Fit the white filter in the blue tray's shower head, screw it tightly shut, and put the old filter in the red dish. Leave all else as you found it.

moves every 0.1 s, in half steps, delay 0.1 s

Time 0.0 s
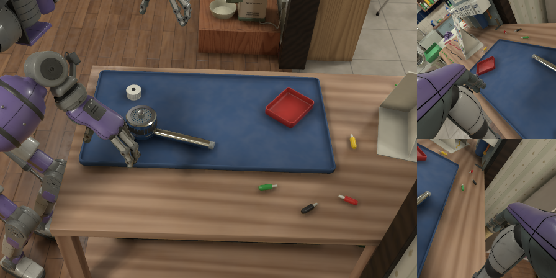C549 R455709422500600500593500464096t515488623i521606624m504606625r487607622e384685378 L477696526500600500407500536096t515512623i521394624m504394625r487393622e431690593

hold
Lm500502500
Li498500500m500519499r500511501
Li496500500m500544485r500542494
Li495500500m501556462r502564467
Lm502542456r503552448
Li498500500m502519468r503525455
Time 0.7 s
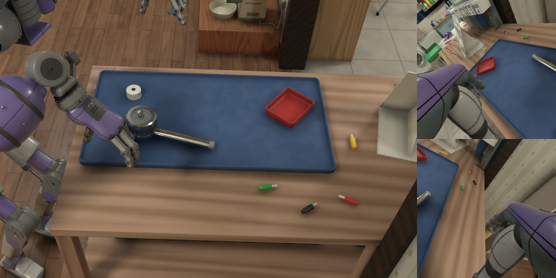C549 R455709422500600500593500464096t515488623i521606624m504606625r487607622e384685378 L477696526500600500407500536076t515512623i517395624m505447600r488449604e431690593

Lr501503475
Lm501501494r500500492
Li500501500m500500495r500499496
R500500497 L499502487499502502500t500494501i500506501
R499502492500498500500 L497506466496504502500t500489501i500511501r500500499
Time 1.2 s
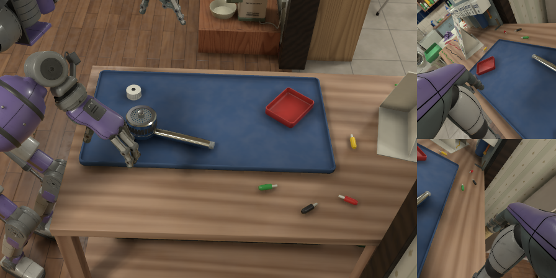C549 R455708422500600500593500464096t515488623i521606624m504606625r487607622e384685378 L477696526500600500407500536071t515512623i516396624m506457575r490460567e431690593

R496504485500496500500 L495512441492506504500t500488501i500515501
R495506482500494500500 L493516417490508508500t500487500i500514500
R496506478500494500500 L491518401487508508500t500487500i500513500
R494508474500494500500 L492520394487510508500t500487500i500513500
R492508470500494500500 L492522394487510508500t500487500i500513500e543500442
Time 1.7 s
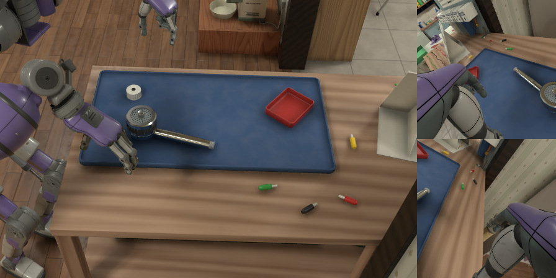C549 R454710418500600500595500468096t515488623i521606624m504606625r487607622e380686376 L475699505494599491409498542041t515493624i516417625m506457574r490460566e440690584

R493510465500492500500 L490520393484510508500t500488500i500511500
R492510463500490500500 L490520393484510508500t500490500i500504500
R490510461500490500500 L490522393486512510500t500502500
R492510460500490500500 L491522391487512508500t501491498i501512497m500500499r500500499
R492510460500490500500 L491522391485510507500t500499500i499502500m500500501r500499500e528512432
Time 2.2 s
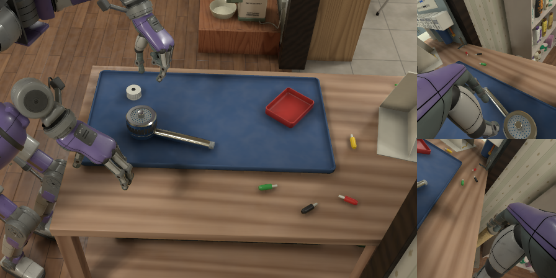C549 R452712408500600500597500476096t515488623i521606624m504606625r487607622e372689371 L472705476484597480415497552024t515481624i516428625m506457574r490460566e451692567

R490512461500490500500 L491520391484510508500t500493499i500505499m500499500r500500499
R493510465500490500500 L490520393484510508500t501481496i502515496m500500498r500500498
R495508469500492500500 L491522391484510508500t500497500i500502500m500499500r500501500
R494506474500494500500 L491522391485510507500t500505501i499493502m500500501r500500501
R493506478500494500500 L491522391485510507500t499511502e508518423
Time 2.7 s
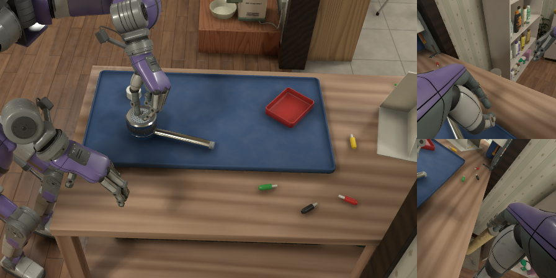C549 R450715399500600500599500484096t515488623i521606624m504606625r487607622e364692369 L469710446474592470420497560005t516467623i517440623m506456573r490460565e457697547

R495504479 L491522391484510508500
R497504483500496500500 L492520397486510510500
R498504489 L492520404487510508500
R497504493500498500500 L495516421489506505500
L497510444492504501500
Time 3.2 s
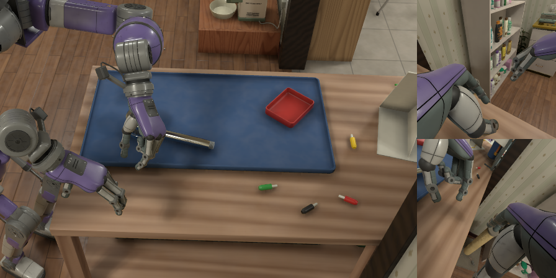C549 R448716394500600500599500488096t515488623i521606624m504606625r487607622e360694368 L466716418463585463427498568019t515476624i515430626m506456574r490460566e457702525

L499504470494502501500
L499502487
hold
hold
hold
B500503498
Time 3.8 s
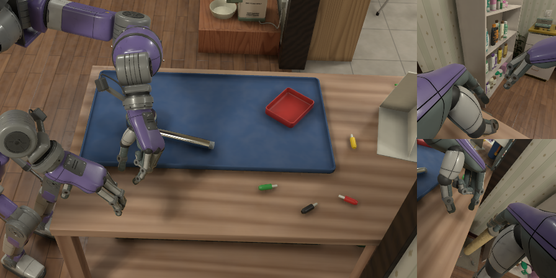C549 R448716394500600500599500488096t515488623i521606624m504606625r487607622e360694368 L465717412462584461428500569019t515477624i515430626m506456574r490460566e456704518

B498509495
B497517490
B496524485
B495529482
B495529482
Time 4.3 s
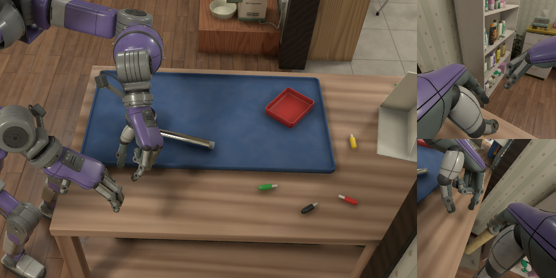C549 R447716398500600500599500485096t515488623i521606624m504606625r487607622e358694374 L464717415461584462429500571019t515477624i515430626m506456574r490460566e458704521

B496526485
B497520488
B498512492
R500500497
B500500500
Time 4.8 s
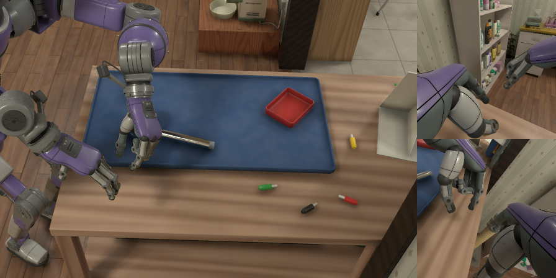C549 R444716405500600500598500480096t515488623i521606624m504606625r487607622e354694385 L463717421459584463433500574019t515477624i515430626m506456574r490460566e462704528

B500501500
B500502499
B499504498
B499505497
B499505497
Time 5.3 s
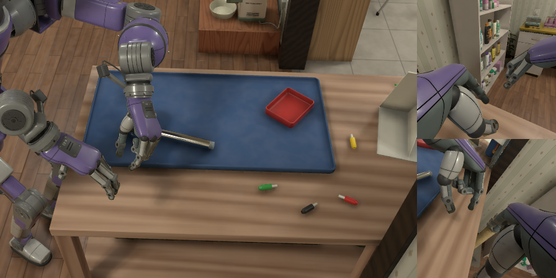C549 R444716405500600500598500480096t515488623i521606624m504606625r487607622e354694386 L462717421459584464433500575019t515477624i515430626m506456574r490460566e462704528

B499506496
B499507496
B499508495
B498508495
B498508495
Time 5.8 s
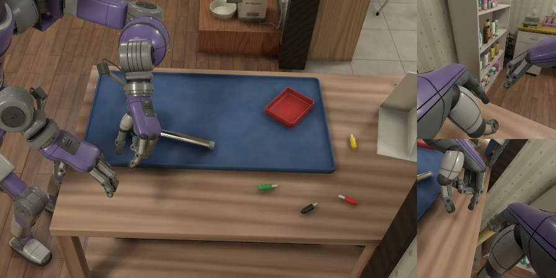C549 R443716407500600500598500478096t515488623i521606624m504606625r487607622e353694389 L462717423459584464435500576019t515477624i515430626m506456574r490460566e463704530

B498509495
B499510494
L502500501 B499510494
B498510494
B498511493
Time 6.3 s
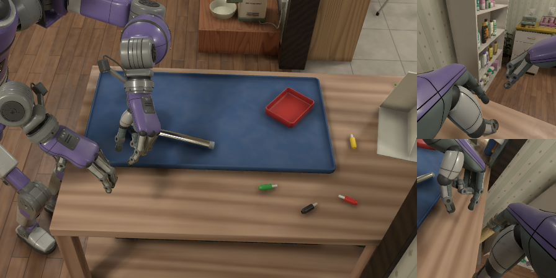C549 R443716410500600500597500476096t515488623i521606624m504606625r487607622e352694394 L462717425458584465436500577019t515477624i515430626m506456574r490460566e465704532

B498511493
B498511493
B498511494
B498510494
B498510494
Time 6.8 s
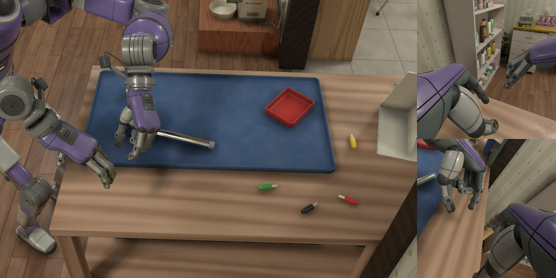C549 R441716413500600500597500474096t515488623i521606624m504606625r487607622e350694400 L461717428457584466438500579019t515477624i515430626m506456574r490460566e467704535

B499510494
B499510494
B498509494
B498509494
B498509495
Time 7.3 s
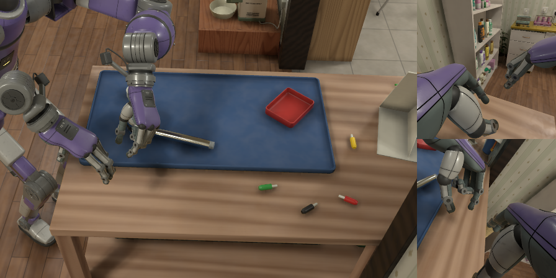C549 R441716416500600500596500472096t515488623i521606624m504606625r487607622e349694405 L461717431456584467440500580019t515477624i515430626m506456574r490460566e469704537

B499508496
B499507496
B499506496
B499505496
B499504497
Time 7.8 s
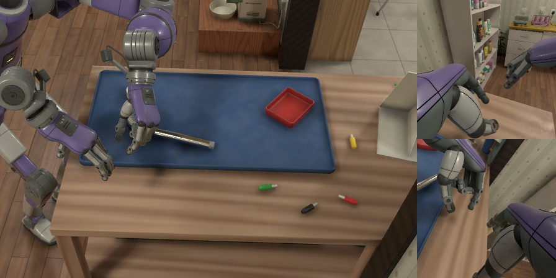C549 R440716419500600500595500470096t515488623i521606624m504606625r487607622e348694409 L460717433456584468441500581019t515477624i515430626m506456574r490460566e470704539

B499504498
hold
B500502499
hold
hold
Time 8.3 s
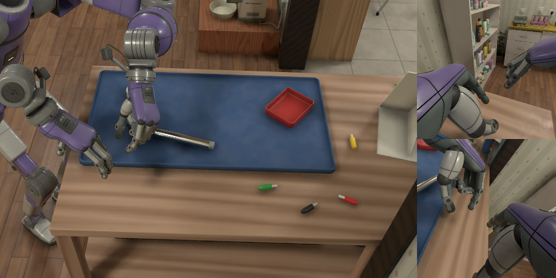C549 R440716420500600500595500469096t515488623i521606624m504606625r487607622e348694410 L460717434455584468442500581019t515477624i515430626m506456574r490460566e471704540

hold
hold
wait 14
B499502499
B496506495
B492511491
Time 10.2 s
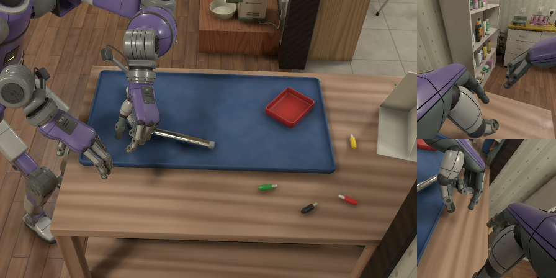C549 R440716420500600500595500469096t515488623i521606624m504606625r487607622e348694411 L460717434455584469442500582019t515477624i515430626m506456574r490460566e471704540

B488516487
B484522483
B481526479
B479529477
B477532474
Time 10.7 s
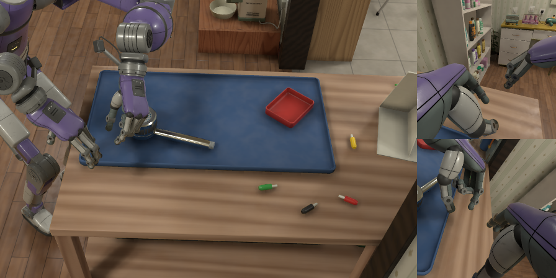C549 R431716428500600500593500463096t515488623i521606624m504606625r487607622e340694423 L452717441453584471447500585019t515477624i515430626m506456574r490460566e470704546

B475535472
B473537470
B473538470
B473538469
B474537471
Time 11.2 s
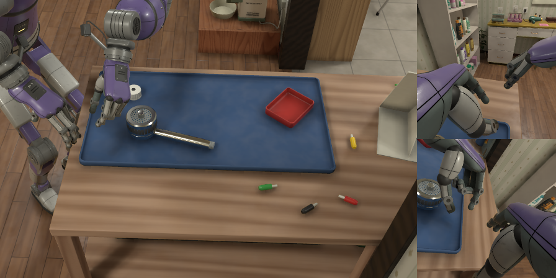C549 R418716445500600500589500454096t515488623i521606624m504606625r487607622e327694448 L440717455451584476457500590019t515477624i515430626m506456574r490460566e469704557

B474536471
B476533474
B479530476
B482526479
B484523482
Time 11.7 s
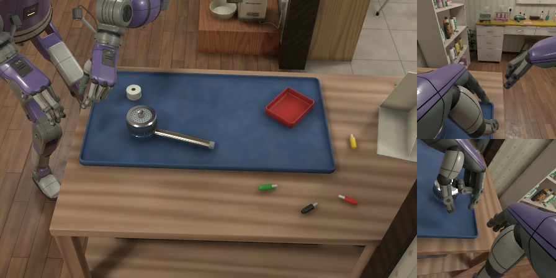C549 R407716461500600500584500445096t515488623i521606624m504606625r487607622e317694474 L430717469449584481466500594019t515477624i515430626m506456574r490460566e470704568

B487517486
B491512490
B495507494
hold
B500502499
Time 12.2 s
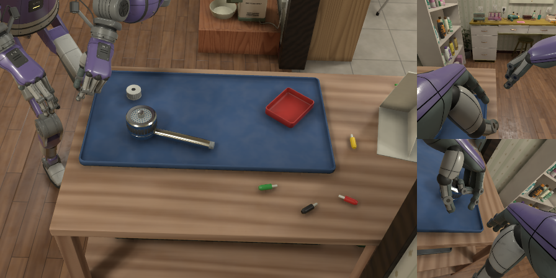C549 R403716468500600500581500442096t515488623i521606624m504606625r487607622e313694487 L427717475448584484470500595019t515477624i515430626m506456574r490460566e470704572

B502504498
B503507496
B503509494
B504512493
B505514492
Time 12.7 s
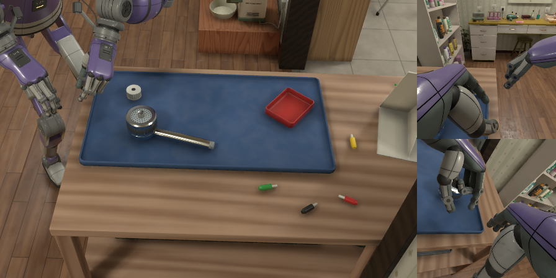C549 R405716468500600500580500441096t515488623i521606624m504606625r487607622e314694488 L428717475448584484471500596019t515477624i515430626m506456574r490460566e472704572

B507517490
B507519488
B508521487
B509522487
B510524485
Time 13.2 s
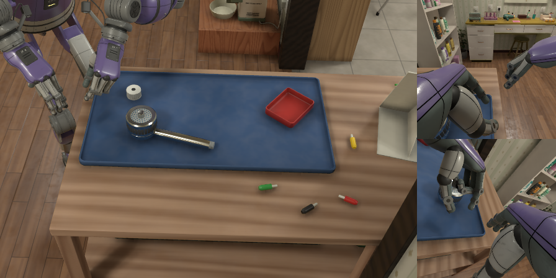C549 R409716470500600500578500437096t515488623i521606624m504606625r487607622e319694493 L433717476447584486475500597019t515477624i515430626m506456574r490460566e480704571

B511527483
B511529483
B512530482
B513532481
B514534479
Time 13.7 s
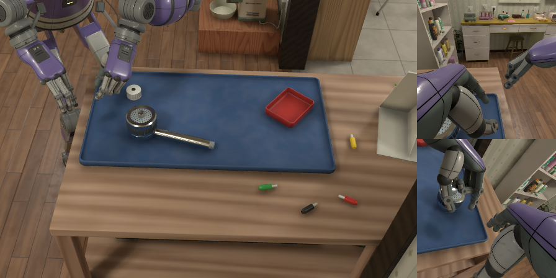C549 R415716472500600500574500432096t515488623i521606624m504606625r487607622e327694501 L439717476446584490481500598019t515477624i515430626m506456574r490460566e493704568

B514535478
B514536478
B515537478
B515539477
B515538476
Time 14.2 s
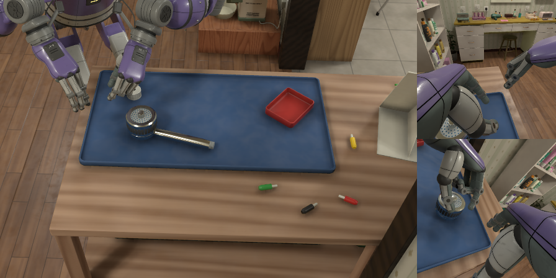C549 R424716474500600500568500427096t515488623i521606624m504606625r487607622e338694510 L448717476446584494489500599019t515477624i515430626m506456574r490460566e509704564

B516540475
B516539476
B516540476
B517541475
B517540476
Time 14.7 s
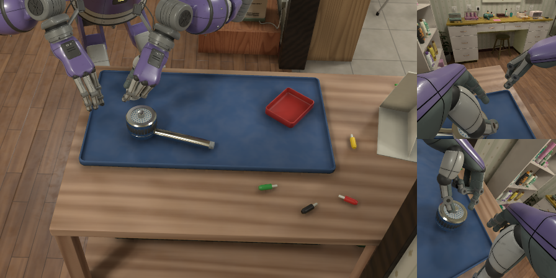C549 R433716475500600500561500421096t515488623i521606624m504606625r487607622e351694519 L458717475445584499498500600019t515477624i515430626m506456574r490460566e526704557

B517541475
B516540475
B515539476
B515538477
B515538477
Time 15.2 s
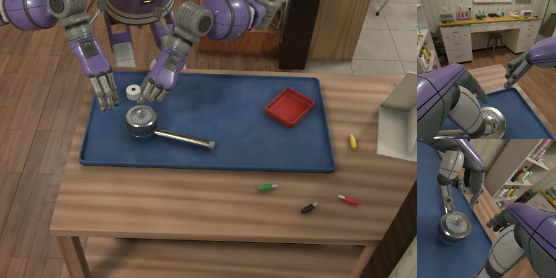C549 R443716476500600500553500415096t515488623i521606624m504606625r487607622e365694527 L467717474446584504508500600019t515477624i515430626m506456574r490460566e543704548

B515538477
B515536478
B515535479
B514533480
B513533480
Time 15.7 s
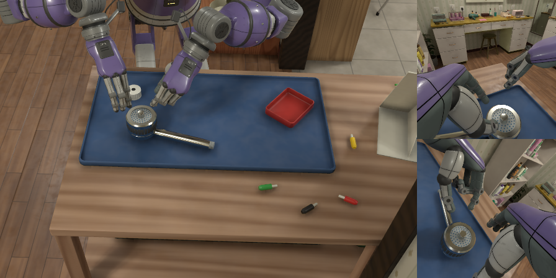C549 R452716475500600500546500411096t515488623i521606624m504606625r487607622e378694532 L476717471446584509516500599019t515477624i515430626m506456574r490460566e557704539

B512531481
B511529482
B510527484
B510525485
B510524486
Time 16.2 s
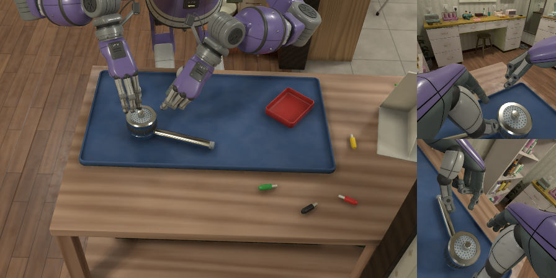C549 R459716474500600500540500408096t515488623i521606624m504606625r487607622e390694537 L483717469447584512522500597019t515477624i515430626m506456574r490460566e569704531

B509522486
B507519488
B506517490
B505514492
B505512492
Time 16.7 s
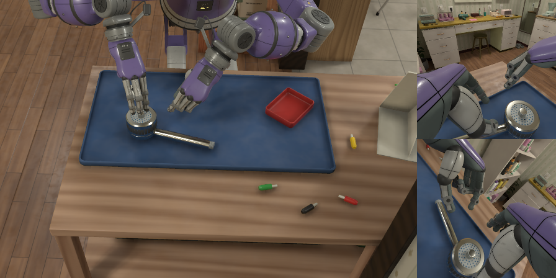C549 R463716474500600500536500407096t515488623i521606624m504606625r487607622e398694539 L487717467447584515527500596019t515477624i515430626m506456574r490460566e576704525

B504510494
B503507496
B502505497
hold
hold
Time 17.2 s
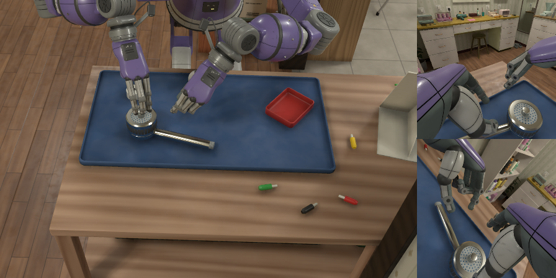C549 R465716473500600500534500406096t515488623i521606624m504606625r487607622e401694540 L489717466448584516529500596019t515477624i515430626m506456574r490460566e579704522

hold
L498508499i500502500
R500500500500506500500 L501516498t500494501i500507500
R501506498500530500500 L501524498t500489501i501512500
R500510497500560500500 L500528497t500489500i500506499
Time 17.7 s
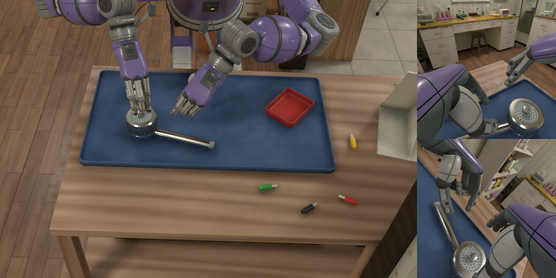C549 R465716473500600500530500405096t515488623i521606624m504606625r487607622e401694540 L489719466448584516529500596014t515474625i515434626m506456574r490460566e579705522

R500514497500584500500 L498536496500498500500t500495500i500506500
R501516496500598500500 L498542496t500497499i500504499
R501518496500606500500e562476443 L498548496t501489496i502513496m500500498r500500498
R501516496502610501500e567450447 L499550494t500497499i500504499m500501500r499500500
R501516496500606503500e570434456 L501546496500498500500t501490497i502509497m500500498r500500498e500512503
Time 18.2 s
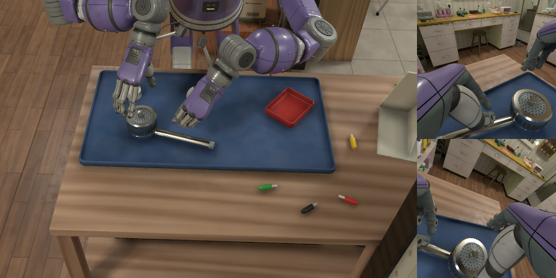C549 R465721472501600501449501414096t515488623i521606624m504606625r487607622e411691530 L488730465448584516528500596000t516461623i517447623m506456573r490460565e580710523

R498516496500608503500e575430462 L500544497t499504502i499495502m500500501r500500501e504524505
R498516496499610502500e578428472 L500538500t500501500i500499500
R498516496499608502500e582434477 L500530500t500504502i499495502
R498516496499608502500e587448478 L500522500t500502501
R498518496500608500500e579468482 L500518500
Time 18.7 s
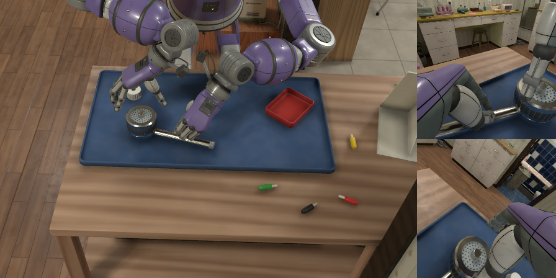C549 R465725471500600501400500497096t515488623i521606624m504606625r487607622e431674520 L488740464448584515527500596000t515463624i516444625m506456574r490460566e580716524

R500518497500606500500e569490482 L500516500
R500520500500604500500e558502484 L500514500
R500524500500606500500e550512484 L500512500
R501524498500606500500e536522486 L500514500500500500500
R501522498500604500500e515528489 L500516500t499500500
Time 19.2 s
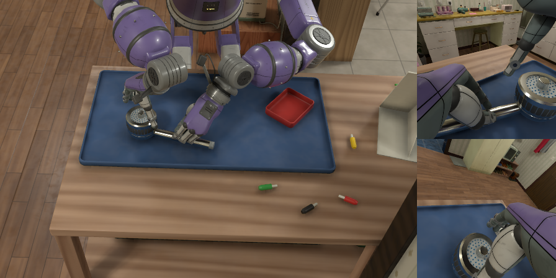C549 R465731471500600500444500583096t515488623i521606624m504606625r487607622e449671516 L488742464447584515527500596000t516465625i516442626m506456574r490460566e580718525

R498520499500600500500e487532494 Lt498499499
R498518499500584500500e472532495 L500516500i499500499
R498514499501560498500e466524503 Lt497498499i499501499
R500506500500530500500
R500502500500510500500
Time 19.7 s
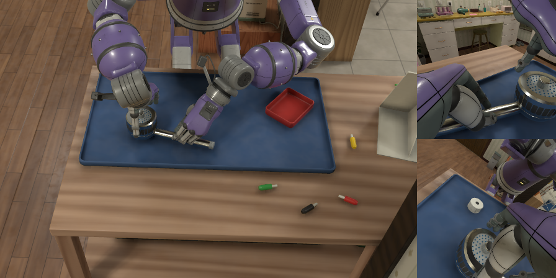C549 R464735471500600500515500599096t515488623i521606624m504606625r487607622e447679514 L488743464446583514527501596002t517466624i516441625m506456574r490460566e580718525

Lt499492498i501507498m500500498r500500499
Lt499493498m500500497r500500497
hold
Lm500500497r500500497
R500500497
R500502497
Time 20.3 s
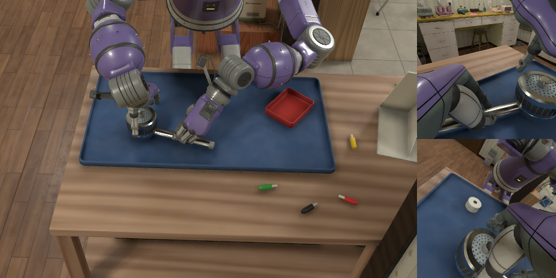C549 R465735471500600500516500599096t515488623i521606624m504606625r487607622e446679514 L488743464446583514527501596002t517465624i516441625m506456571r490460563e580718525

R500502497
hold
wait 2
Rt500505501i500495501m500494500r500495500
Rt500511501i500489501m500489500r500489500
Rt500511501i500488501m500488500r500488500
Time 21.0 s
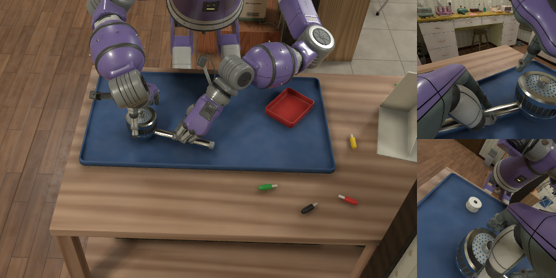C549 R464735471500600500516500599096t515489623i521604625m504605625r488606622e446679514 L488743464446583514527501596002t517465624i516441625m506456570r490460562e580718525

Rt500512500i500488500m500488500r500488500
Rt500503500i500499500m500499500r500494500
Rt500510501i500496501m500498500r500495500
Rt501522500i500488501m500495500
Rt502536496i499479499m500488499r500496500
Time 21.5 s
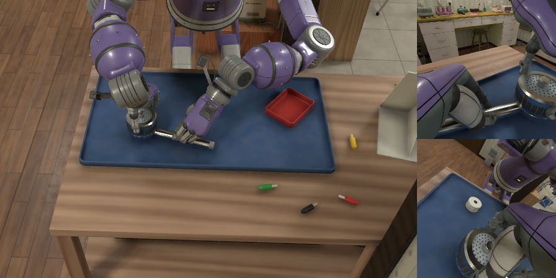C549 R464735471500600500516500599076t515502624i521593626m504593625r488590622e446679514 L488743464446583514527501596002t517465624i516441625m506456570r490460562e580718525

R500502500500476500500t502535495i499478499
R500500500500434500500t502535495
R500500500500404500500
R500500500500392500500t498534495i501478499e515466506
R500500500500392500500
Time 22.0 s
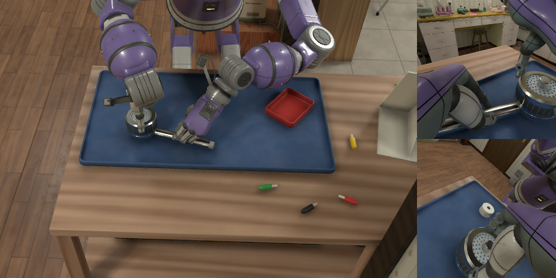C549 R465735471500600500476500597071t517505625i520591626m503590625r488587622e449677514 L488743464446583514527501596002t517466624i516442625m506456570r490460562e580718525

R500500500500392500500
R500500500500394500500
R499500502500396500500
R499500502500392500500
R499500502500396500500e431494525
